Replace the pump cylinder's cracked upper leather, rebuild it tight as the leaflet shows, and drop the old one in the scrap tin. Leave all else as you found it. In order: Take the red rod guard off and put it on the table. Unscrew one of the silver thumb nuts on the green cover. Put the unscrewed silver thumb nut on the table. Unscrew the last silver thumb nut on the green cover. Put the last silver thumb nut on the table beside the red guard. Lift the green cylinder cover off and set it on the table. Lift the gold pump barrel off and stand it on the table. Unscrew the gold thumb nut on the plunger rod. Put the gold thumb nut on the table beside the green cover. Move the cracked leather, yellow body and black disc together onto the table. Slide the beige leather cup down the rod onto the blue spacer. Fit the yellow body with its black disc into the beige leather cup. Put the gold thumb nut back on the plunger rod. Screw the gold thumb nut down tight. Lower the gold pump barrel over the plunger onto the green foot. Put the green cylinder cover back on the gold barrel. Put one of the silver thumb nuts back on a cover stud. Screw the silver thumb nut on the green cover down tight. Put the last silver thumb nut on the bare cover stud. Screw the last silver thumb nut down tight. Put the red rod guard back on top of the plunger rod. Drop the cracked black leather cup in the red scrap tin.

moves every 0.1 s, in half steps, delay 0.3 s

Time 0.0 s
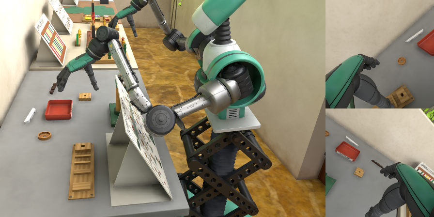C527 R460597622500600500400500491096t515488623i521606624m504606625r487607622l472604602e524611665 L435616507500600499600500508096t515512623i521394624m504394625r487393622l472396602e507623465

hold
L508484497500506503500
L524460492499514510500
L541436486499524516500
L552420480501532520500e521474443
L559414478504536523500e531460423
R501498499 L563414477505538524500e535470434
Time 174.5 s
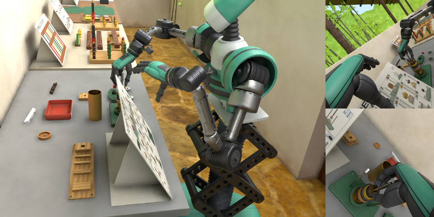C527 R466639569501600499405501470015t515532625i524562625m507562626r490540566l479539560e507598662 L497605495460580545553560440096t515512623i521394624m504394625r487393622l472396602e564654468

R500514500503474500500
R504514501504418498500e539502561
R503512503501392499500m500502501e552502570
R503512503500390497500
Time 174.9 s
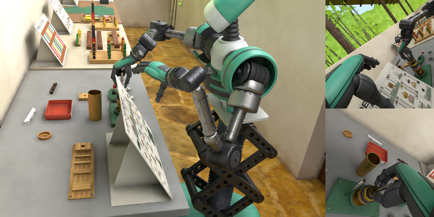C527 R466640569499600499400499497014t515532625i524562625m507560624r490540566l479539560e503598656 L497605495460580546553560440096t515512623i521394624m504394625r487393622l472396602e564654468

R501510501500394497500
R501510501499396499500t498499500m500502502
R501510501499398499500m500503502
R500508503499398499500t497499500
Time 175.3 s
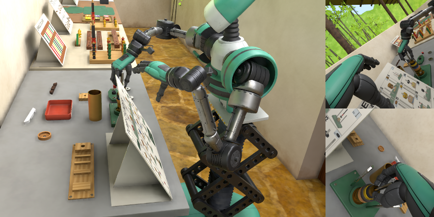C527 R466640569500600501431501427013t517533624i524562625m506560624r490540566l479539560e512599667 L497605495460580546553560440096t515512623i521394624m504394625r487393622l472396602e564655468

R500508500499396499500t497498500m500504503
R501502499497424497500e473508467
R503492500
R501490501500522500500t500499500m501505503
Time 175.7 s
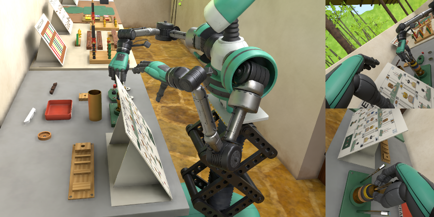C527 R466640569499600501499501400013t514533624i524562625m506560624r490540566l479539560e509602663 L497605495460580545553560440096t515512623i521394624m504394625r487393622l472396602e564655468

R501494501500570500500t501500500
R501498501500596500500m500499499
R501500499500600500500t501501500m500497498
R500498497500600500500
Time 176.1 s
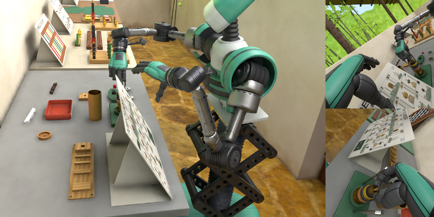C527 R466639569500600500488500401016t514532624i524562625m507564627r490540566l479539560e510600665 L497605495460580546553560440096t515512623i521394624m504394625r487393622l472396602e564654468

R499500499500600500500e491476492
R499498499500600500500
R500498500501604501500
R500500500503612500500e447486431
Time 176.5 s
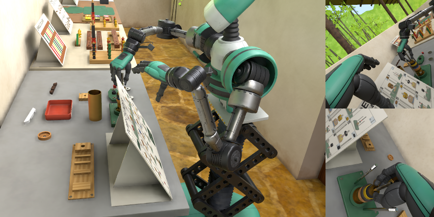C527 R466639569501600500424500435014t514532624i524562625m507562625r490540566l479539560e512597667 L497605495460580546553560440096t515512623i521394624m504394625r487393622l472396602e564655468

R500498500501586501500
R500498500501540501500
R500500500503512500500
hold
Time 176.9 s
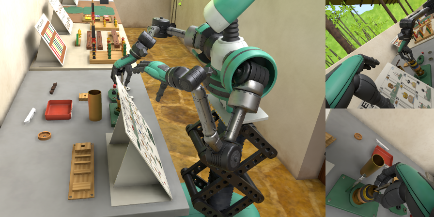C527 R466638569500600499400500502014t514532624i524562625m507562625r490540566l479539560e503594655 L497605495460580545553560440096t515512623i521394624m504394625r487393622l472396602e564654468

hold
Rt501499500i500501500m500501500
Rt501493500i500507500m500507500
Rt500488500i500511500m500511500
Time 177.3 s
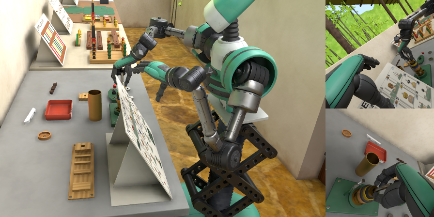C527 R466639569500600500400500507014t514532624i524562625m507562625r490540566l479539560e502594653 L497605495460580545553560440096t515512623i521394624m504394625r487393622l472396602e564655468

Rt500490500
hold
hold
hold
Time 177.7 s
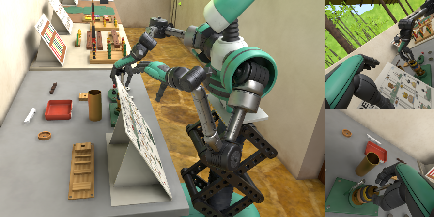C527 R466639569500600500400500507034t515523624i524571625m507571625r490540566l479539560e502594653 L497605495460580546553560440096t515512623i521394624m504394625r487393622l472396602e564655468

R501504501
R501512501
R500518500
R500520500
R501522499
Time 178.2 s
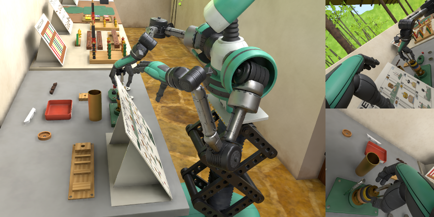C527 R466639569500600500400500507037t515521624i524573625m507573625r490540566l479539560e502594653 L497605495460580546553560440096t515512623i521394624m504394625r487393622l472396602e564655468

R503522500
R501522501
Rl501500500
Rt500501500i500501500m500499500l501500500
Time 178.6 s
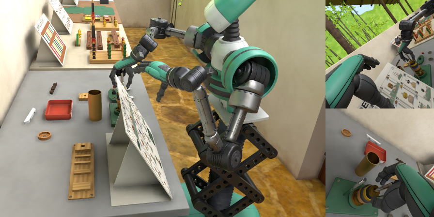C527 R466640569498600502400498507037t515521624i524573625m507573625r490540566l478539560e502595653 L498604495460580546553561440096t515512623i521394624m504394625r487393622l472396602e564655468

Rt500505500i500496500m500495500
hold
Rt500504500m500495500
Rt500504500i500496500m500497500
Rt500504499i500499500m500497499
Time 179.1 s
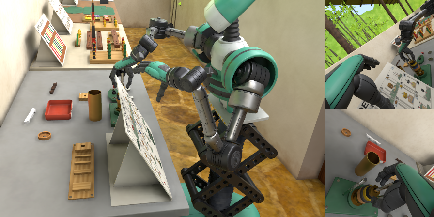C527 R466640569498600502400498507032t515523624i524571625m507570626r490540566l478539560e501595653 L498605495460580546553560440096t515512623i521394624m504394625r487393622l472396602e564655468

Rt501515496i499493498m499493497r500500498l500501498
Rt501508498i499497499m500496498r500500497l501500498
Rl501500497
Rt500503500i500500501m500498500r500501498l501500497
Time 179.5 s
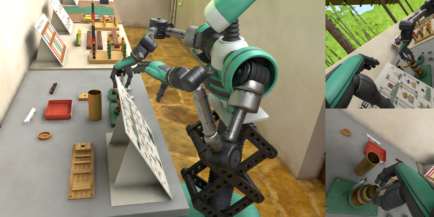C527 R466640569498600502400498507023t515528624i524567625m507565625r490540566l478539560e501595653 L498605495460580546553560440096t515512623i521394624m504394625r487393622l472396602e564655468

R503520500496500496500t500505499i500499500r500501498
R504522498496474496500t501506499i500498500m500498500r500501498
R504522498496432496500t501507498i500498499m500497499r500500497l501500498e537510557
R503520500497406497500t501508498i500498500r500500497l501501498e549510571
